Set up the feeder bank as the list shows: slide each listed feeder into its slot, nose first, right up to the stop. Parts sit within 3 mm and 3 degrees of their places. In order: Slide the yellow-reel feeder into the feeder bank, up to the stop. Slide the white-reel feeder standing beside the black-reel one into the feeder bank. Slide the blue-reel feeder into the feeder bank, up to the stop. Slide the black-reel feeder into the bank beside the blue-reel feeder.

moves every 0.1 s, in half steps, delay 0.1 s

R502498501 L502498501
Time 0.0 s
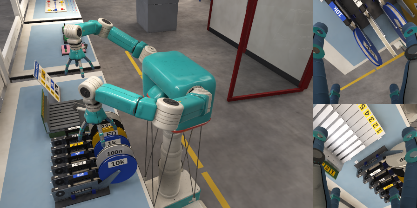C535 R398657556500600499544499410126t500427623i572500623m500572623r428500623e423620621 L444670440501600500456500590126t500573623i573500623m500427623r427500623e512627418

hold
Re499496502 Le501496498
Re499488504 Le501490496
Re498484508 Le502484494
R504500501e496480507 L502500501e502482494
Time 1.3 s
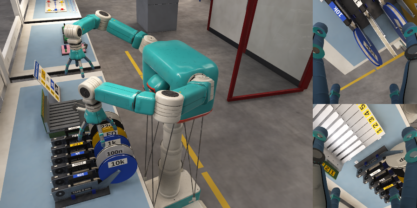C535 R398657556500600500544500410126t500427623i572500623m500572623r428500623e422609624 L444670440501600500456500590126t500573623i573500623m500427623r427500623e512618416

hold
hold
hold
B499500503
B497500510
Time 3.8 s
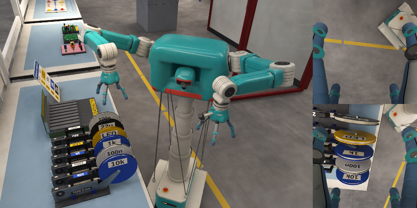C535 R452657493500600499595500470126t500427623i572500623m500572623r428500623e419608557 L567670446500600501405500530126t500573623i573500623m500427623r427500623e632617477

B490529557
B493530546
L500498500500502500500
R498498499500502500500 B504534511
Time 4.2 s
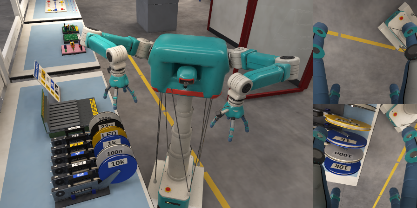C535 R462657485500600499598500481126t500427623i572500623m500572623r428500623e422608545 L583670452500600501402500519126t500573623i573500623m500427623r427500623e643617490

R496500501 L496498499 B514534499
B525534482
R495500494 L496500493 B535533478
L495498496 B544532478
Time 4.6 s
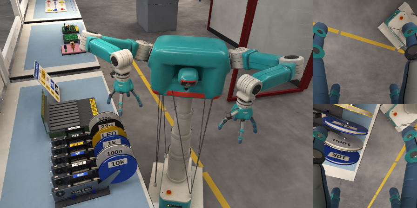C535 R467657474500600499599500486126t500427623i572500623m500572623r428500623e423608531 L589670447500600501401500514126t500573623i573500623m500427623r427500623e647617489

R500498500 B551531477
B557530477
B562529477
B565528477
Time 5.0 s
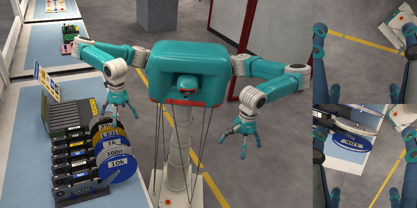C535 R464657451500600499599500486126t500427623i572500623m500572623r428500623e420608509 L585670425500600501401500514126t500573623i573500623m500427623r427500623e643617466

B565527477
B564526476
B560525476
B555524476
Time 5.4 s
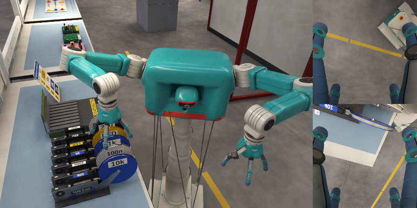C535 R460657423500600500599500486126t500427623i572500623m500572623r428500623e416608481 L581670396500600501401500514126t500573623i573500623m500427623r427500623e639617438

B547523476
B538522476
B528522476
B518522476
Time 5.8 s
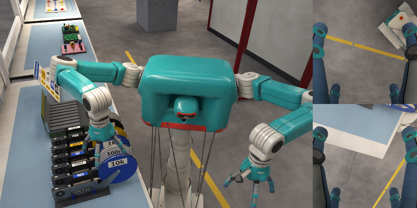C535 R457657402500600500599500486126t500427623i572500623m500572623r428500623e414608460 L578671375500600501401500514126t500573623i573500623m500427623r427500623e637617418

B507522475
B500522469
R496496507 B498520473
B498518474
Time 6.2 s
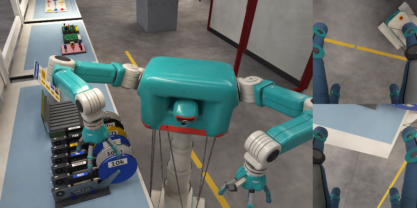C535 R451657402500600500598500480126t500427623i572500623m500572623r428500623e411608463 L571670369500600501402500520126t500573623i573500623m500427623r427500623e632617408

B498518459
L498500499 B497516449
R495498503 B497514443
L498496501 B498512438
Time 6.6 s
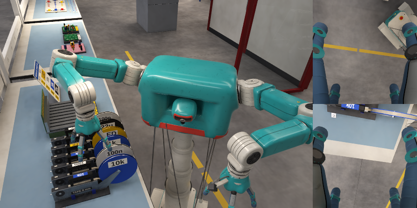C535 R442657413500600499595500469126t500427623i572500623m500572623r428500623e409608478 L557670366500600501405500531126t500573623i573500623m500427623r427500623e622617397

B499510432
R500498500 L498498499 B499508424
B499505422
B499502426
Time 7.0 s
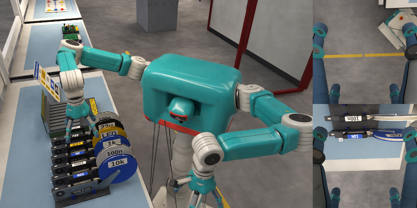C535 R428657435500600499587500450126t500427623i572500623m500572623r428500623e410608505 L531670365500600501413500549126t500573623i573500623m500427623r427500623e601617383

B500499429
B501496432
B502494438
B501493446
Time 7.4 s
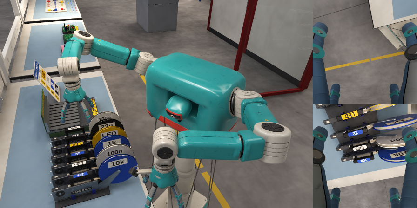C535 R419657461500600499574500433126t500427623i572500623m500572623r428500623e416608533 L505670370501600501425500567126t500573623i573500623m500427623r427500623e577617373

B501490457
L504498499 B501488468
B501487481
R498498499
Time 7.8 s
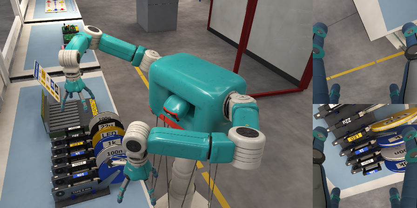C535 R416657477500600499564500424126t500427623i572500623m500572623r428500623e422608549 L488670376501600501436500576126t500573623i573500623m500427623r427500623e560617368

R502498499 L504498499
R506496500
hold
L501496502
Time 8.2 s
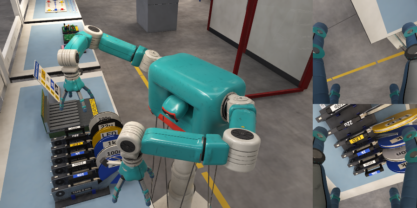C535 R415657478500600499563500423126t500427623i572500623m500572623r428500623e422608550 L486670375501600501437500577126t500573623i573500623m500427623r427500623e558617367

hold
hold
hold
hold
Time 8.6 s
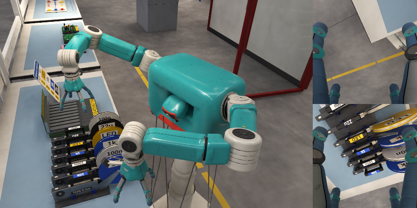C535 R415657477500600499564500423126t500427623i572500623m500572623r428500623e422608549 L487670375501600501436500577126t500573623i573500623m500427623r427500623e558617367

R499502502500496500500t500504500i496500500m500496500r504500500 B500500500
R499504502500492500500t500512500i488500500m500488500r512500500
R496510499500490500500
R499512504500490500500t500510499i490500499m500490499r510500499 L503496503
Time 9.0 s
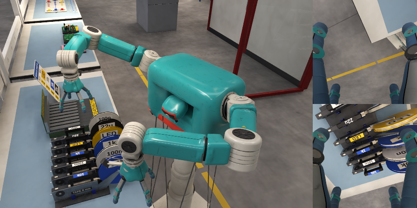C535 R413658476500600500566500425122t500432624i568500624m500568624r432500624e421609548 L486670374501600501436500577126t500573623i573500623m500427623r427500623e558617367

R498514506500490500500t500507499i490500499m500490499r510500499 L505494506
R493518502500490500500t500506500i489500500m500489500r511500500 L499496502
R490526499500490500500t500505500i488500500m500488500r512500500
R492530500500490500500t500505500i487500500m500487500r513500500
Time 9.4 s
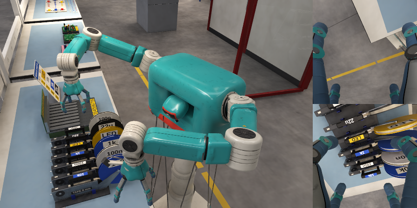C535 R413662477500600500572500430097t500444623i554500623m500554623r446500623e421611548 L487670375501600501436500577126t500573623i573500623m500427623r427500623e558617367

R495532503500490500500t500507500i488500500m500488500r512500500
R497534503499488502500t500508500i490500500m500490500r510500500
R496536501500488500500t500509500i495500500m500495500r505500500
R496540499500490500500t500509500i496500500m500496500r504500500 L502498501
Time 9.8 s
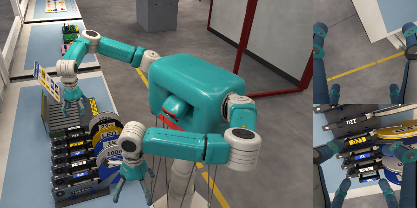C535 R411669477500600500577500436076t500451623i541500623m500541623r459500623e420614549 L487670375501600501436500577126t500573623i573500623m500427623r427500623e558617367

R496540499500490500500i499500500m500499500r501500500
R500536500500490500500t500506500i488500498m500488498r512500498
R500532500500490500500t500503500i499500500m500499500r501500500 L504496501
R499530502500490500500t500506499i492500498m500492498r508500498
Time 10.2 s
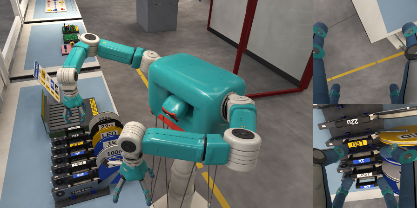C535 R410678477500600500582500442063t500460623i536500623m500536623r464500623e419618548 L486670375501600501436500577126t500573623i573500623m500427623r427500623e558617367

R499526502500490500500t500502500i504500501m500504501r496500501
R499524502500490500500
R500518500500490500500i505500501m500505501r495500501
R502514501499490502500
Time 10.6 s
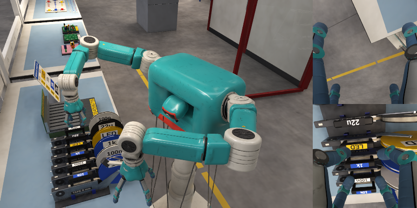C535 R410685477500600500586500449057t500464623i534500623m500534623r466500623e418621548 L486670375501600501436500577126t500573623i573500623m500427623r427500623e558617367

R502510501499488502500
R501508502500490500500
hold
hold
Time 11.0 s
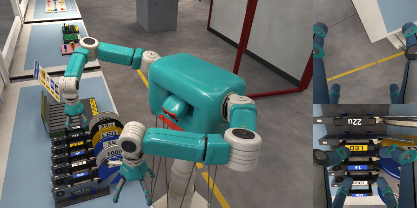C535 R410688477500600500590500456060t500464623i537500623m500537623r463500623e418623547 L487670375501600501436500577126t500573623i573500623m500427623r427500623e558617367

hold
hold
hold
R501494502
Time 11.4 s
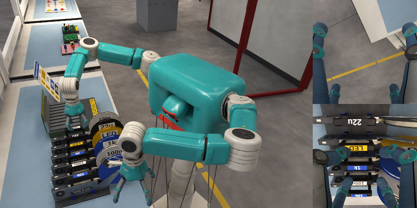C535 R410688477500600500590500456060t500464623i537500623m500537623r463500623e418623547 L487670375501600501436500577126t500573623i573500623m500427623r427500623e558617367

hold
hold
hold
R504508499
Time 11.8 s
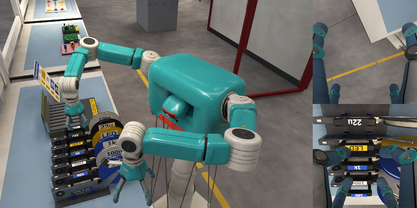C535 R410688477500600500590500456060t500464623i537500623m500537623r463500623e418623548 L487670375501600501436500577126t500573623i573500623m500427623r427500623e558617367

R505524497
R506542493
R505556491498500501500
R507570492e496526484
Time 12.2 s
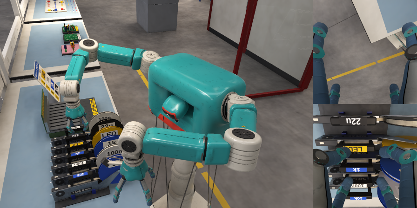C535 R410693476500600500590500456060t500464623i537500623m500537623r463500623e417625546 L487670375501600501436500577126t500573623i573500623m500427623r427500623e558617367

R509576492t500504500i496500500m500496500r504500500e496532484
R506572493t500505500i495500500m500495500r505500500e496540484
R505564497i495500500m500495500r505500500e498534487
R502548501t500505500i495500500m500495500r505500500
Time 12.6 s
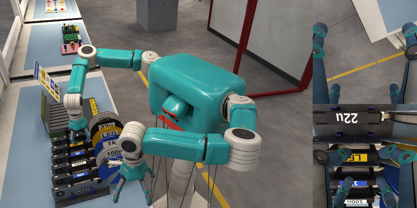C535 R411709474499600500590500456054t500467623i534500623m500534623r466500623e416633543 L487670375501600501436500577126t500573623i573500623m500427623r427500623e558617367

R502530501t500505500i495500500m500495500r505500500
R502516501i495500500m500495500r505500500
Rt500505500i495500500m500495500r505500500
Rt500504500i495500500m500495500r505500500
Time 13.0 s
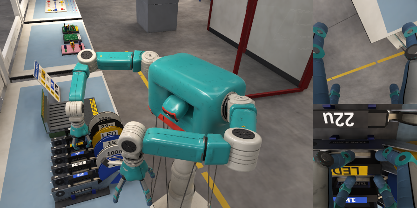C535 R411717474499600500590500456043t500472623i529500623m500529623r471500623e416637541 L487670375501600501436500577126t500573623i573500623m500427623r427500623e558617367

Rt500504500i495500500m500495500r505500500
Rt500504500i495500500m500495500r505500500
Rt500504500i495500500m500495500r505500500
Rt500505500i495500500m500495500r505500500
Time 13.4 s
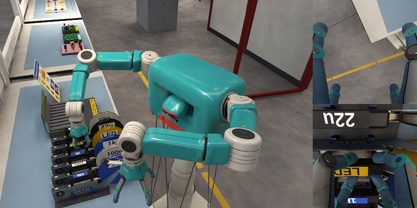C535 R411717474499600500590500456033t500477623i524500623m500523623r477500623e416637541 L487670375501600501436500577126t500573623i573500623m500427623r427500623e558617367

Rt500505500i494500500m500495500r505500500
Rt500499500i499500500m500497500r501500500
Rt500509495i485500493m500486493r515500493
Rt500519489i472500483m500473483r528500483
Rt500526484i464500473m500465474r535500474
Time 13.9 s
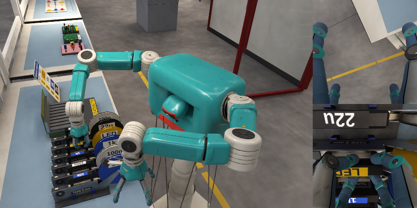C535 R411717474499600500590500456026t500480623i520500624m500519623r480500623e416637541 L487670375501600501436500577126t500573623i573500623m500427623r427500623e558617367

Rt500522487i468500478m500470479r530500479
Rt500516491i474500484m500476485r524500485
R502492501
R502478501
R502456501t500517490i473500483m500475484r526500484
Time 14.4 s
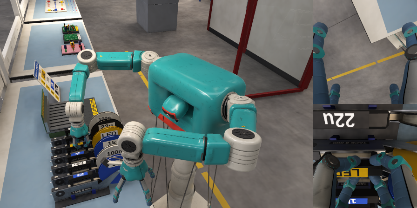C535 R411717474499600500590500456022t500482622i519500623m500518622r482500622e416637541 L486670375501600501436500577126t500573623i573500623m500427623r427500623e558617367

R504426501t500520489i470500480m500472481r529500481
R508398502t500522486i467500476m500469478r532500477
R509382505t500523485i466500474m500467476r533500475
R511380505i466500475r533500476
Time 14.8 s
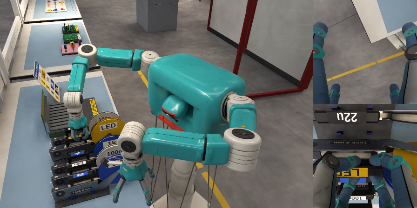C535 R412702474499600499590500456022t500482622i519500623m500518622r482500622e416630543 L486670375501600501436500577126t500573623i573500623m500427623r427500623e558617367

R511380505t500523486
R511380505
R511382512
R508386523500500500500
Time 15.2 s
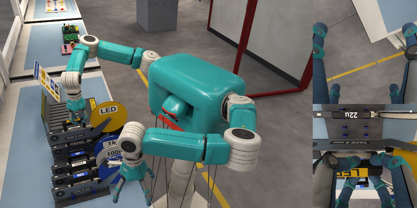C535 R414677475500600499590500456022t500482622i519500623m500517622r482500622e418620547 L486670375501600501436500577126t500573623i573500623m500427623r427500623e558617367

R500402550e518456547
R492424577
R488454599
R483476608501500498500
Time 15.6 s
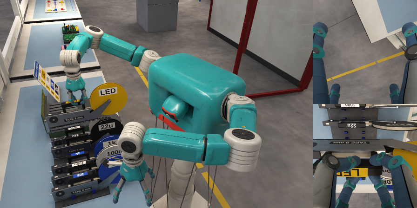C535 R413660487500600499590500456022t500482622i519500623m500518622r482500622e422611557 L486670375501600501436500577126t500573623i573500623m500427623r427500623e558617367

R480488611
R481492609 L504498501
R483494610
R482494611
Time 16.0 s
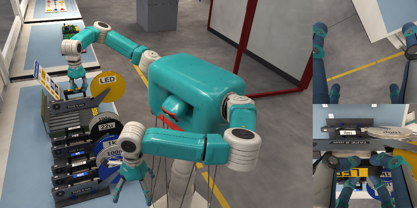C535 R409659511501600499590499456022t500482622i519500623m500517622r482500622e429612578 L486670375501600501436500577126t500573623i573500623m500427623r427500623e558617367

R487500611
R496512607501500498500
R511532599
R527550587
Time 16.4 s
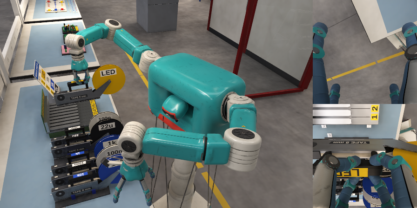C535 R407662535502600499590498456022t500482622i519500623m500517622r482500622e440614596 L486670375501600501436500577126t500573623i573500623m500427623r427500623e558617367

R541564568
R552574550
R558580536e542508529
R561580526
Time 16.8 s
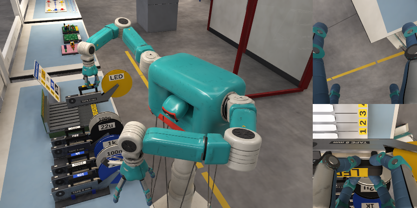C535 R416679548501600500590499456022t500482622i519500623m500517622r482500622e454615607 L487670375501600501436500577126t500573623i573500623m500427623r427500623e558617367

R558574521
R553568519
R542550514
R529530508
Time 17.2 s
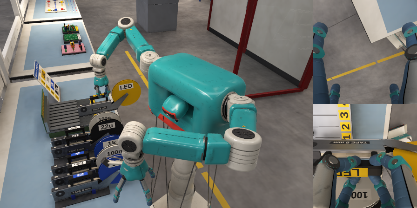C535 R428696553501600500590499456022t500482622i519500623m500517622r482500622e460615611 L487670375501600501436500577126t500573623i573500623m500427623r427500623e558617367

R515510504
hold
hold
hold
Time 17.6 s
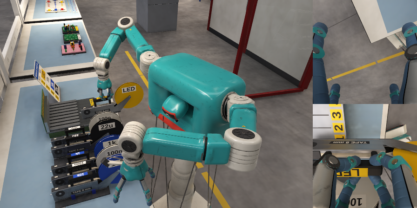C535 R430700553501600500590499456022t500482622i519500623m500517622r482500622e460615611 L487670375501600501436500577126t500573623i573500623m500427623r427500623e558617367

R498502499498500499500
R494512500
R490518499
R487516496
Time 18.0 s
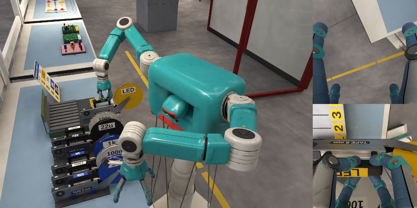C535 R429703553502600499590498456022t500482622i519500623m500517622r482500622e459615610 L487670375501600501436500577126t500573623i573500623m500427623r427500623e558617367

R483508493t500522486i465500474m501468476
R481500493
R478496491
R474494490
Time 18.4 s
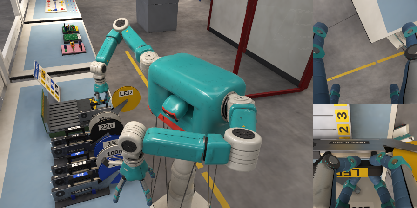C535 R425706552502600499590498456022t500482622i519500623m500517622r482500622e454616608 L487670375501600501436500577126t500573623i573500623m500427623r427500623e558617367

R467494486
R461494484498500501500
R451496482497500503500
R443496479
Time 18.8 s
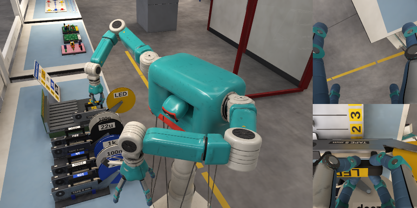C535 R417706549501600498590498456022t500482622i519500623m500518622r482500622e449617605 L487670375501600501436500577126t500573623i573500623m500427623r427500623e558617367

R434496475499500502500
R429496473
R425498472499500502500
R428498475
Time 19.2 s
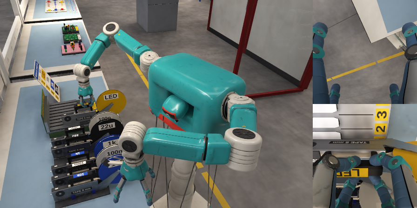C535 R402706544500600498590499456022t500482622i518500623m500518622r483500622e441619598 L487670375501600501436500577126t500573623i573500623m500427623r427500623e558617367

R438498478e464508458
R449498481
R462498487
R473498492
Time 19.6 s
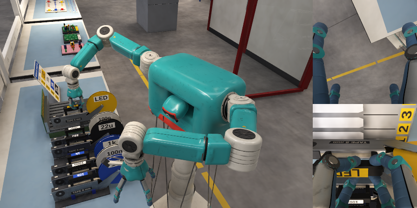C535 R390706539500600497590499456022t500482622i518500623m500518622r482500622e433621590 L487670375501600501436500577126t500573623i573500623m500427623r427500623e558617367

R479498494t500522487m501467476
R483498493
R490498497
R494498498
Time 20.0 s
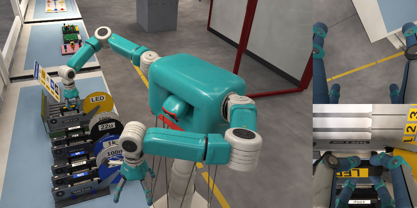C535 R386706538500600498590499456022t500482622i518500623m500518622r483500622e431622587 L487670375501600501436500577126t500573623i573500623m500427623r427500623e558617367

hold
Ri465500473m501467476
R494504498t500517491i472500482m501474484r526500483
R496504499t500506498i489500496m500490496r510500496
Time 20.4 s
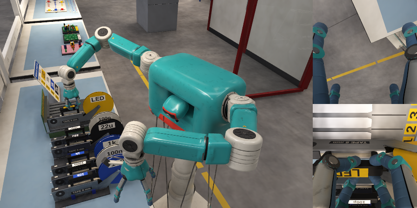C535 R386706538500600498590499456022t500482622i518500623m500518622r483500622e430622587 L487670375501600501436500577126t500573623i573500623m500427623r427500623e558617367

R498504499t500499500i501500500m500501500r499500500
Rt500498500i502500500m500502500r498500500
Rt500497500i503500500m500503500r497500500
Rt500496500i504500500m500503500r496500500
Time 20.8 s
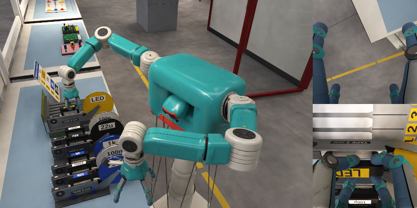C535 R386707538499600497590499456027t500480622i521500623m500520623r480500623e431622587 L487670375501600501436500577126t500573623i573500623m500427623r427500623e558617367

Rt500495500i505500500m500505500r494500500
Rt500494500i505500500m500505500r494500500
Ri503500500r496500500
Rt500499500i501500500
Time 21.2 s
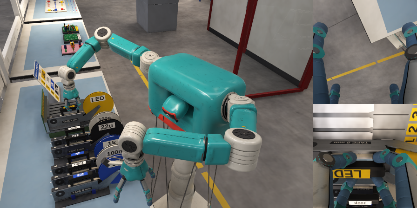C535 R386707538500600497590499456038t500474622i526500623m500525623r475500623e430623587 L487670375501600501436500577126t500573623i573500623m500427623r427500623e558617367

Rt500501501
R501494502t500495501i506500500m500506500r494500500
R501480502t500490500i510500500m500511500r490500500
R502462501t500491500
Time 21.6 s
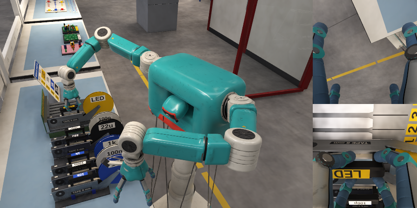C535 R386707538500600497590499456044t500471623i529500623m500528623r471500623e430623587 L487670375501600501436500577126t500573623i573500623m500427623r427500623e558617367

R503438497502500501500
R507422490t500498500i503500500
R518426466
R529444442
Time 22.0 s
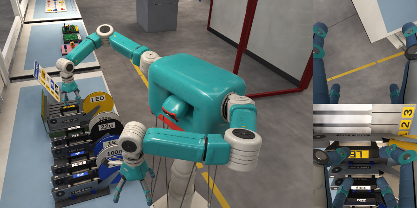C535 R387693536499600498590500456060t500464623i536500623m500537623r464500623e433620589 L487670375501600501436500577126t500573623i573500623m500427623r427500623e558617367

R539470424502500501500
R542492419
R540514418e470498446
R537532423
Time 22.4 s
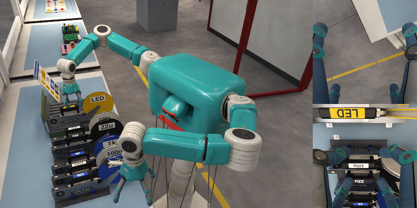C535 R394689519499600499590501456060t500463623i536500623m500537623r464500623e429618583 L487670375501600501436500577126t500573623i573500623m500427623r427500623e558617367

R531550436500500500500
R524564453
R515556471500500500500
R508540486
